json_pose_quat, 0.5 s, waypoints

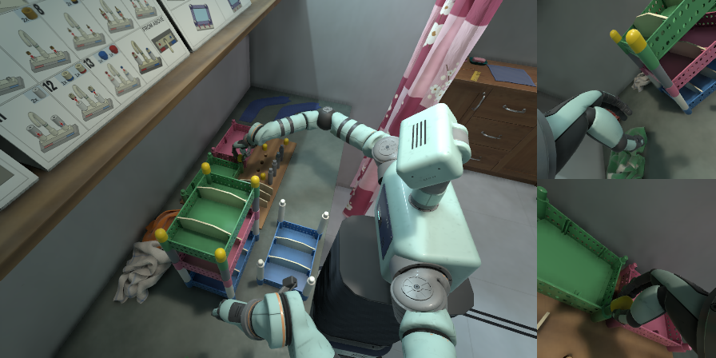R 646 -351 107, 1 1 -100, 90 -43 0, 19, tips 13 23 104, 20 53 105, 6 56 105. L 471 328 302, 0 0 -100, -100 8 0, 38, tips 13 -14 105, 20 -64 105, 5 -65 105. Base. Camera 396 452 935, 9 -64 -76, -98 -18 3
{"right": {"position": [0.646, -0.351, 0.107], "rotation": [0.002, -0.844, -0.536, -0.004], "gripper": 0.019, "thumb": [0.013, 0.023, 0.104], "index": [0.020, 0.053, 0.105], "middle": [0.006, 0.056, 0.105]}, "left": {"position": [0.471, 0.328, 0.302], "rotation": [0.000, 0.677, -0.736, -0.001], "gripper": 0.038, "thumb": [0.013, -0.014, 0.105], "index": [0.020, -0.064, 0.105], "middle": [0.005, -0.065, 0.105]}, "base": [0.000, 0.000, 0.000]}

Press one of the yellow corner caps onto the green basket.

{"right": {"position": [0.647, -0.351, 0.103], "rotation": [-0.004, -0.845, -0.535, 0.009], "gripper": 0.003, "thumb": [0.016, 0.041, 0.098], "index": [0.019, 0.045, 0.103], "middle": [0.005, 0.047, 0.101]}}
